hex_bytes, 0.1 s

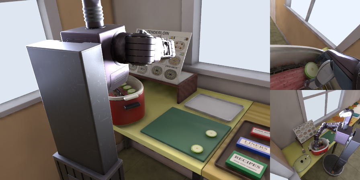R -208 489 1084, -7 98 -20, -94 0 33, 39, tips 13 4 104, 12 75 106, 5 37 62, -9 34 54, -18 33 49. Base. Camera 628, -3 43 90, 100 8 0

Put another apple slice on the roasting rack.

8177C178F80080080081C8008008008008008008008008008008008007FE7FF80C800800800
